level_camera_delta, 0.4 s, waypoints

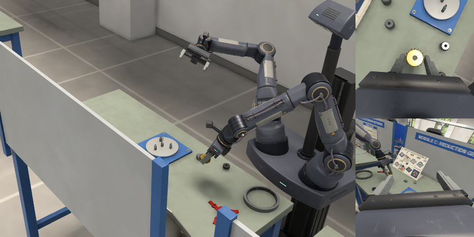R 110 852 1825, -29 7 -95, -90 -35 25, 110. L 174 1088 1439, -47 86 22, 43 0 90, 48. Base. Camera 1208, 3 53 85, 100 -5 0

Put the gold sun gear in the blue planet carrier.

R501499499500500500500 L501499499500500500490 B500483504
